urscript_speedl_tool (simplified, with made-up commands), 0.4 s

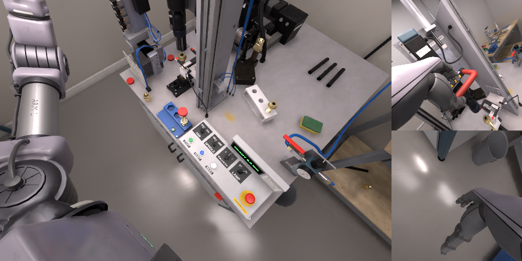R 221 1046 -438, -28 71 -64, 51 68 53, 96, tips 15 -12 123, 26 106 124, 5 106 125, -16 106 122, -40 102 103. L -172 223 544, 41 91 5, -90 41 -13, 40, tips 15 -20 124, 23 -75 125, 5 -75 125, -11 -40 66, -27 -37 60. Base. Head 40 68. Camera 1635, 0 93 37, 100 0 0

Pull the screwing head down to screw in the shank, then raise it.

right: speedl(in_tool([0.000, 0.000, 0.000, 0.00, 0.00, 0.00]), a=5)
right: rq_move(0)
right: set_thumb([0.000, 0.000, 0.000])
right: set_index([0.000, 0.000, 0.000])
right: set_middle([0.000, 0.000, 0.000])
right: set_ring([0.000, 0.000, 0.000])
right: set_little([0.000, 0.000, 0.000])
left: speedl(in_tool([-0.001, -0.001, 0.017, 0.00, 0.00, 0.00]), a=5)
left: rq_move(149)
left: set_thumb([0.000, 0.000, 0.000])
left: set_index([0.000, 0.002, 0.000])
left: set_middle([0.000, 0.000, 0.000])
left: set_ring([0.000, 0.000, 0.000])
left: set_little([0.000, 0.000, 0.000])
set_base([0.000, 0.000, 0.000])
set_head([0.00, 0.00])
